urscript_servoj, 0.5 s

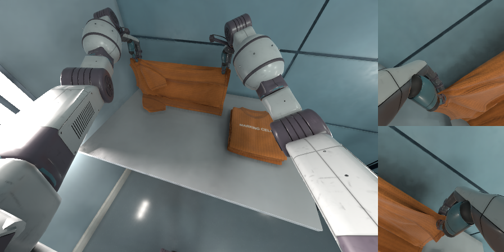R joints 95 3 -42 62 23 -85 34, 978 49 266, 0 1 -100, 100 1 0, 1, tips 23 51 151, 30 73 154, 6 71 153. L joints 99 30 1 33 23 -74 -26, 977 627 265, 0 0 -100, -100 -1 0, 2, tips 24 -50 151, 30 -73 154, 6 -73 153. Torso joints 449. Base. Head 17 49. Camera 206 23 623, 63 20 -75, 30 -96 0
servoj([1.6578, 0.0484, -0.7308, 1.0741, 0.4024, -1.4811, 0.5955]) # right
rq_move(254) # right
set_thumb([0.023, 0.051, 0.151]) # right
set_index([0.030, 0.073, 0.154]) # right
set_middle([0.006, 0.071, 0.153]) # right
servoj([1.7365, 0.5170, 0.0241, 0.5675, 0.4028, -1.2939, -0.4532]) # left
rq_move(250) # left
set_thumb([0.024, -0.050, 0.151]) # left
set_index([0.030, -0.073, 0.154]) # left
set_middle([0.006, -0.073, 0.153]) # left
set_torso([0.449])
set_base([0.000, 0.000, 0.0000])
set_head([0.3004, 0.8484])

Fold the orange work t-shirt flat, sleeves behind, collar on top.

servoj([1.6106, 0.0767, -0.7618, 1.1388, 0.4002, -1.4709, 0.6260]) # right
rq_move(255) # right
set_thumb([0.024, 0.064, 0.146]) # right
set_index([0.029, 0.061, 0.150]) # right
set_middle([0.006, 0.067, 0.151]) # right
servoj([1.6455, 0.5241, 0.0475, 0.6631, 0.4235, -1.3065, -0.4419]) # left
rq_move(255) # left
set_thumb([0.023, -0.064, 0.146]) # left
set_index([0.029, -0.062, 0.150]) # left
set_middle([0.006, -0.068, 0.152]) # left
set_head([0.2985, 0.8486])
